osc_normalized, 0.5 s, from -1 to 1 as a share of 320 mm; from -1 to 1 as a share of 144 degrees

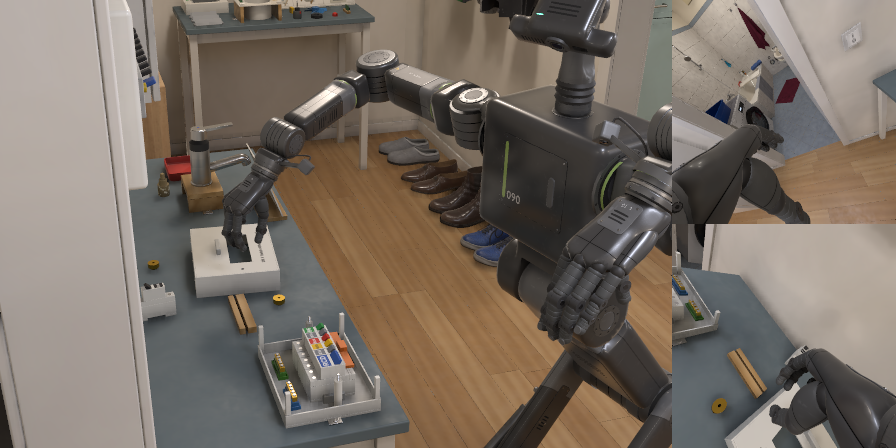R 413 -442 134, 0 1 -100, 99 15 0, 27, tips 15 24 124, 24 67 125, 6 66 125, -10 40 66, -21 39 59. L 408 444 447, 0 0 -100, -100 0 0, 96, tips 15 12 123, 21 -106 124, 4 -106 125, -13 -107 122, -28 -104 102. Base. Camera 1104 1034 991, -47 -76 -45, -86 52 1

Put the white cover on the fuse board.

[0.024, -0.374, -0.046, -0.001, -0.001, -0.167, 0.50, 0.002, 0.008, 0.001, 0.001, -0.001, -0.001, 0.000, 0.000, 0.000, 0.000, 0.000, -0.003, -0.001, 0.003, 0.000, 0.000, -0.001, 0.000, 0.001, -0.001, 0.000, -1.00, 0.000, 0.000, 0.000, 0.000, 0.000, 0.000, 0.000, 0.000, 0.000, 0.000, 0.000, 0.000, 0.000, 0.000, 0.000, 0.000, 0.000, 0.000]
